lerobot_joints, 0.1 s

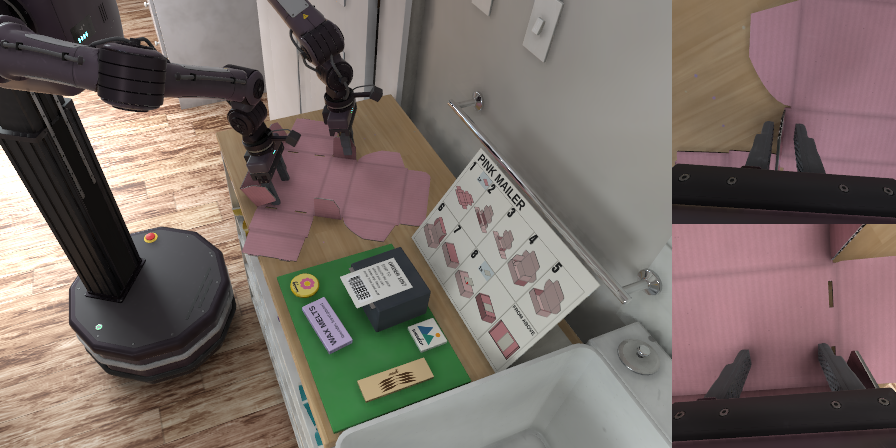R joints 91 10 -122 88 -55 -13 -12, 501 -26 17, 26 0 -97, 0 -100 0, 73. L joints 91 11 -124 56 -55 11 -38, 639 126 43, 17 0 -99, 0 -100 0, 22. Torso joints 750. Base. Camera 810 -889 885, -13 66 -74, 98 20 0
{"right_j1.pos": 90.9, "right_j2.pos": 9.9, "right_j3.pos": -122.4, "right_j4.pos": 87.8, "right_j5.pos": -54.7, "right_j6.pos": -12.8, "right_j7.pos": -12.3, "right_grip.pos": 67, "left_j1.pos": 90.8, "left_j2.pos": 10.9, "left_j3.pos": -124.4, "left_j4.pos": 55.8, "left_j5.pos": -54.5, "left_j6.pos": 11.3, "left_j7.pos": -38.3, "left_grip.pos": 20, "t1.pos": 750.1, "forward.pos": 0.0, "left.pos": 0.0, "turn_left.pos": 0.0}

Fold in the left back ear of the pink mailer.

{"right_j1.pos": 89.5, "right_j2.pos": 9.2, "right_j3.pos": -123.2, "right_j4.pos": 86.1, "right_j5.pos": -53.5, "right_j6.pos": -12.8, "right_j7.pos": -13.0, "right_grip.pos": 67, "left_j1.pos": 90.6, "left_j2.pos": 10.5, "left_j3.pos": -124.5, "left_j4.pos": 55.1, "left_j5.pos": -54.5, "left_j6.pos": 11.6, "left_j7.pos": -38.5, "left_grip.pos": 17, "t1.pos": 749.1, "forward.pos": -0.1, "left.pos": -0.1, "turn_left.pos": 0.0}
